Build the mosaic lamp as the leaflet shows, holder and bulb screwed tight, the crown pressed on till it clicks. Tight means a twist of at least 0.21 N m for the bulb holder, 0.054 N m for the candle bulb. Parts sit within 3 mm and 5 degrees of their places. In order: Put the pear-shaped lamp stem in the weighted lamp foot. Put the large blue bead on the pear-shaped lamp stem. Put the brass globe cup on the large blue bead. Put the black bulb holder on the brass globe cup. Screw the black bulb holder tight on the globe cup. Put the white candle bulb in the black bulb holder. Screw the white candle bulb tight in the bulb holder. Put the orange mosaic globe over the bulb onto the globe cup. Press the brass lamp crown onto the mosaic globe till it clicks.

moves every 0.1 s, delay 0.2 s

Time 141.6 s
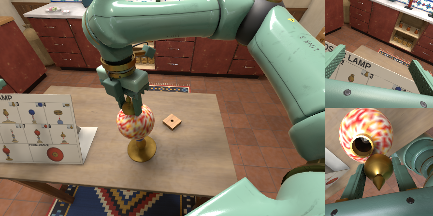C547 R479575319500600500587500451044e551523334 L369564333471525593596500529110e372555211

R499500508
R498501522
R498503526
R499504518
R500505508
R500506502
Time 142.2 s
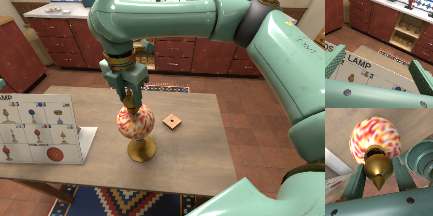C547 R478576327500600499587499451044e551525334 L369564332471525593596500529110e372555211

R500507500
R500507500
R500506500
R500505499
R501505499
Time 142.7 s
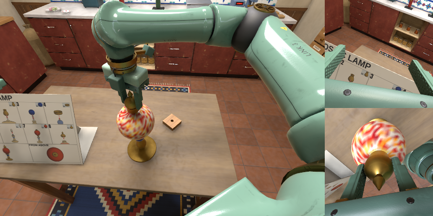C547 R478580329500600500587500451044e551527334 L369564333471525593596500529110e372555211

R501505499
hold
R500502500
R500500500
R500499500
R501498499
R501497499
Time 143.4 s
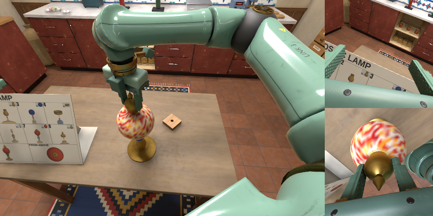C547 R478581329500600500587500451044e551528334 L369564333471525593596500529110e372555211

R500496500
hold
hold
hold
R501500499
R501502499
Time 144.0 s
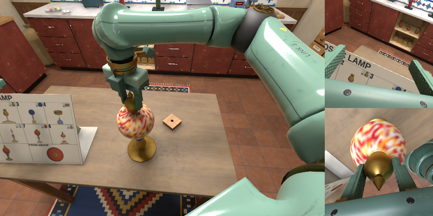C547 R478580329500600500587500451044e551528334 L369564332471525593596500529110e372555211

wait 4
R501501499
hold
hold
R501501499500500500540
hold
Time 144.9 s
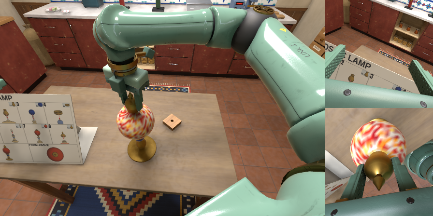C547 R478581329500600500587500451044e551528335 L369564333471525593596500529110e372555211

hold
hold
R500489500
R500470500
R505457501
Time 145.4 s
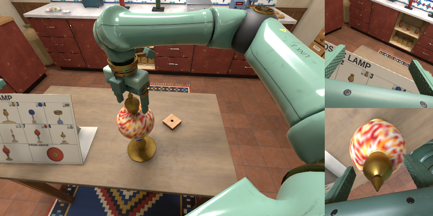C547 R478581329500600500587500451084e551527334 L369564333471525593596500529110e372555211

R514456503
R528465507
R543481512
R551492514
R550496514
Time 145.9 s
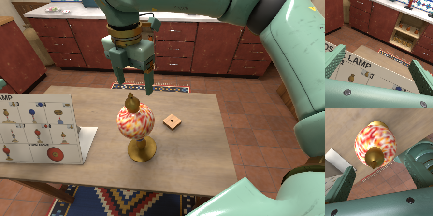C547 R485562331500600500587500451084e557516333 L369564333472525593596500529110e372555211

R536497509
R516499504
hold
hold
R501500499
